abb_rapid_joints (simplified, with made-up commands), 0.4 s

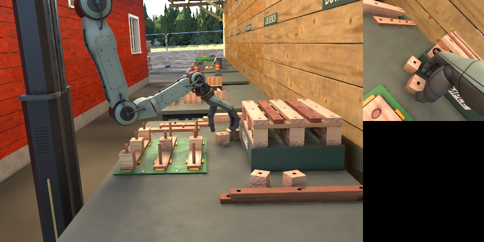R joints -21 5 107 -9 -77 14, 578 179 78, 0 0 -100, 99 10 0, 67, tips 20 13 148, 27 99 150, 5 99 150, -16 100 146. Torso joints 717. Base. Camera 261 -1288 459, 9 97 -22, 99 -10 -5
MoveAbsJ [-21.2,5.3,107.4,-9.4,-76.8,14.4], v10, fine, tool0;
g_MoveTo 67.5;
Set_thumb [19.6,12.8,148.5];
Set_index [27.1,99.4,150.1];
Set_middle [5.2,99.4,149.7];
Set_ring [-16.3,99.9,145.9];
Set_torso [717.3];
Set_base [0.0,0.0,0.0];

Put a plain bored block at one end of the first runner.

MoveAbsJ [-21.1,4.1,103.3,-9.3,-71.4,14.7], v100, fine, tool0;
g_MoveTo 58.9;
Set_thumb [19.6,18.8,148.5];
Set_index [27.1,94.4,150.1];
Set_middle [5.2,94.4,149.7];
Set_ring [-16.3,94.9,145.9];
Set_base [-0.1,0.0,0.0];
